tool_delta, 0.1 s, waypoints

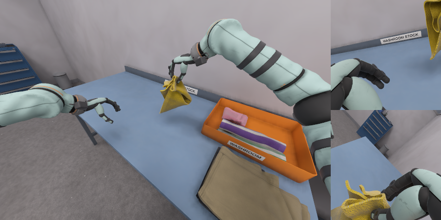R 47 176 434, -16 98 14, -73 -21 65, 17, tips 14 27 105, 18 46 105, 4 67 105. L -206 301 349, 49 87 6, -8 12 -99, 54, tips 13 -6 104, 18 -73 105, 3 -73 105. Base. Head -6 26. Camera 1307, 1 61 79, 100 -2 0

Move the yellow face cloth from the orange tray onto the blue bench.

R512501500500500502484t500505499i500496498m500500500 L510483511497514499501t500499500i500500500m500500500 B500500500 E495501
